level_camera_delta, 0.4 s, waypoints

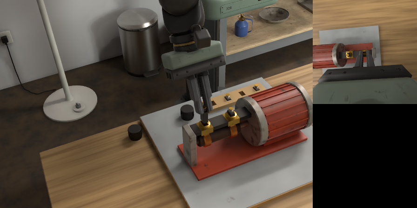R 48 539 608, 16 90 -41, -93 0 -37, 9. Camera 706, -6 65 75, 100 8 0

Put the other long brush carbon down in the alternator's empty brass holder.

R500511500500500500497
